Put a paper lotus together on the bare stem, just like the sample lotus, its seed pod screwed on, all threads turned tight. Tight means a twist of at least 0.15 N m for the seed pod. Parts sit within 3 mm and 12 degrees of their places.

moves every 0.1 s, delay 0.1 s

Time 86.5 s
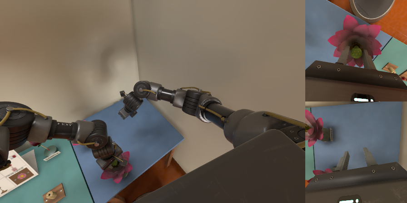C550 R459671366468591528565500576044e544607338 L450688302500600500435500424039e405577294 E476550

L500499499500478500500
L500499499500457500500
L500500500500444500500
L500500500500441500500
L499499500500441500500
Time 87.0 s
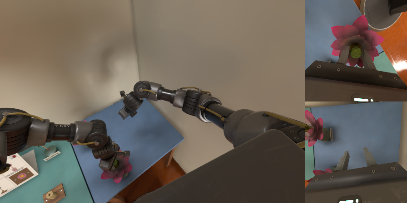C550 R459671366468591528565500576044e544607338 L450688302500600500486500401039e402581292 E476550

L500499500500440500500
L500499500500441500500
L501499500500440500500
L500500500500440500500
L500500500500440501500
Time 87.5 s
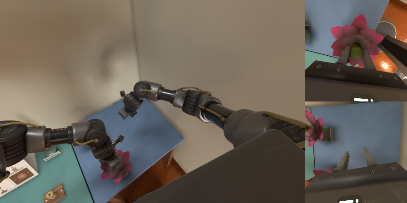C550 R459671366468591528565500576044e544607338 L450687302500600500575500434039e398589287 E476550

L500500500500441501500
L500500500500441500500e499511493
L500500500500441500500e499504497
L500500499500441500500e500501499
L500500500500441501500e501499501
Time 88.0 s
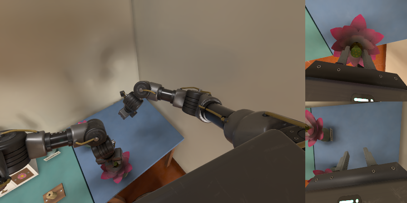C550 R459671366468591528565500576044e544607338 L450688302500600500596500527039e397595283 E476550

L500500500500441500500e500500500
L500500500500441500500e501499501
L500500500500441500500
L500500500500441500500e501500501
L500500499500441500500
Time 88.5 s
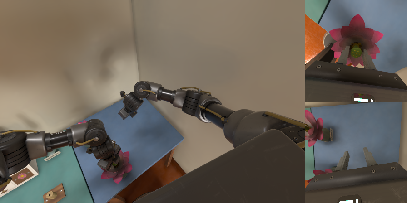C550 R459671366468591528565500576044e544608338 L450688302500600500529500596039e397595283 E476550

L500499500500441500500e501496503
L500500500500440500500
L500500501500440500500e502496503
L500501499500441500500
L500499500500440500500e501496503
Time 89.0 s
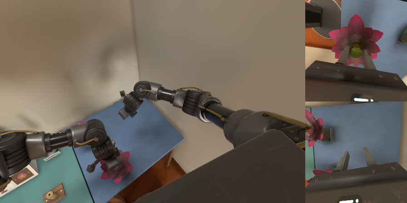C550 R459671366468591528565500576044e544607338 L450688302500600500436500577039e397595283 E476550

L500500499500444500500
L500499500500462500500e501499501
hold
L500500500
L500500500500500500461
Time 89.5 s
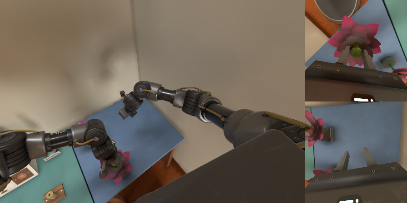C550 R459671366468591528565500576044e544607338 L450688302500600500403500524039e397595283 E476550

L500500500
hold
hold
L500500500
L500501500500504500500
L500502500500511500500
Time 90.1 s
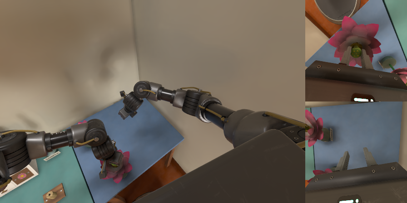C550 R459671366468591528565500576044e544607338 L450688302500600500403500524029e397595283 E476550

L500503500500529500500
L500503500500547500500
L500503500500559500500e504486510
L500503500499562500500
L500503500499563500500
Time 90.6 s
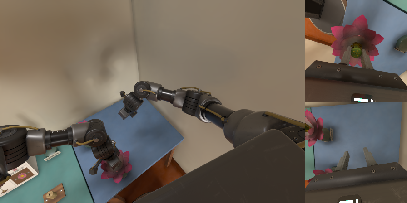C550 R459671366468591528565500576044e544607339 L450688302500600500437500577029e398592286 E476550

L500503500500563500500
L500503500500562500500e507484510
L500503500500562500500
L500503500500562500500
L500503499500563500500
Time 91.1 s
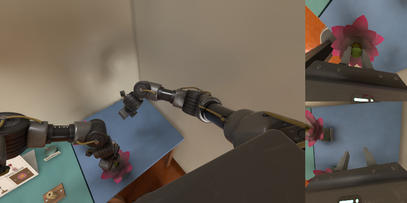C550 R459671366468591528565500576044e544607339 L450688302500600500534500594029e401584291 E476550

L500503499500563500500e506493505
L500503499500563500500e504499502
L500503499500562500500e501501500
L500503499500563500500e501504499
L500503499500563500500e501502500
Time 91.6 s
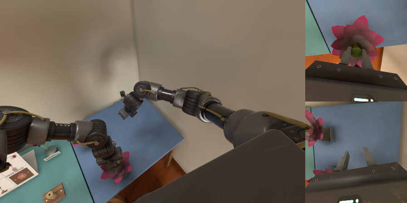C550 R459671366468591528565500576044e544608338 L450688302500600500598500518029e403580293 E476550

L500503499500563500500e501502500
L500503499500563500500e502502500
L500503499500562500500e500502499
L500503499500562500500e499504498
L500503499500562500500e501502500
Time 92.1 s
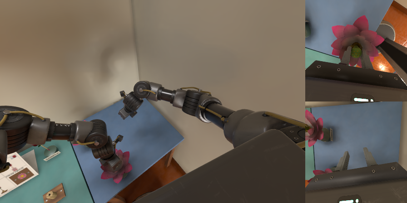C550 R459671366468591528565500576044e544608338 L450688302500600500566500425029e403580293 E476550

L499503499500562500500e501502500
L499503499500563500500e501503499
L499503500500563500500e502502500
L499503500500563500500
L500503500500562500500
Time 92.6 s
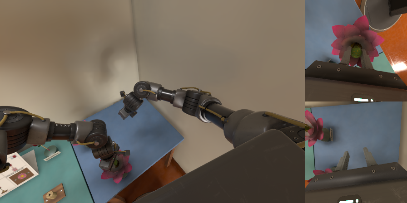C550 R459671366468591528565500576044e544607338 L450688302500600500469500405029e402580293 E476550

L500503500500559500500
L499503500500540500500
hold
hold
hold
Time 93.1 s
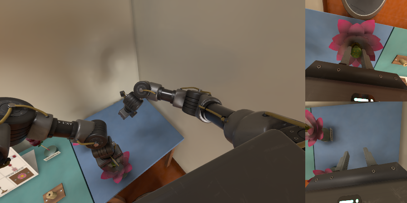C550 R459671366468591528565500576044e543608338 L450688302500600500418500443029e406575295 E476550

L500503500500501501510
hold
L500503500500500500500
hold
L500499499500496500500
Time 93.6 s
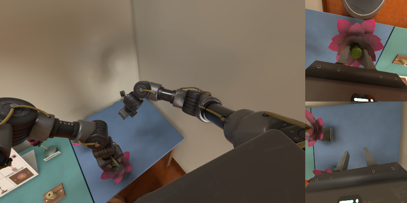C550 R459671366468591528565500576044e544607338 L450689302500600500417500444039e407575295 E476550

L500499499500477500500
L500499500500455500500
L500499500500441500500
L500499500500438500500
L500499500500438500500
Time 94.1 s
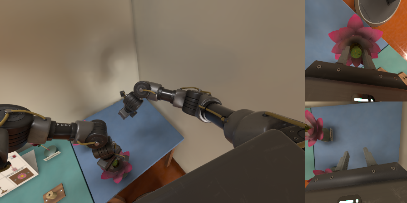C550 R459671366468591528565500576044e544607338 L450688302500600500463500407039e404579293 E476550

L500500500500438501500
L500500499500438501500
L500499500500438501500
L500499500501438500500
L500500500501438500500
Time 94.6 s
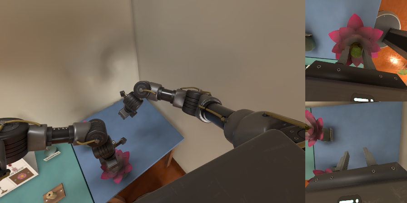C550 R459671366468591528565500576044e544608338 L450688302500600499561500421039e399587288 E476550

L500501500500438500500
L500500500500437500500
L500500500500437500500e499513492
L500500500500437501500e500504498
L500500500500438501500e501502499
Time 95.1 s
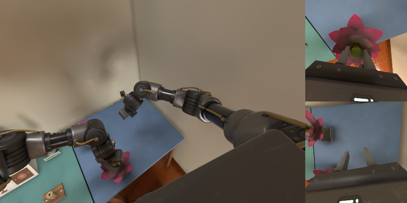C550 R459671366468591528565500576044e544608338 L450688302500600500599500513039e397595283 E476550

L500500500500438500500e501498502
L500500500500438500500
L500500500500438500500e500498501
L500500499500438500500
L500500500500438500500e501497502
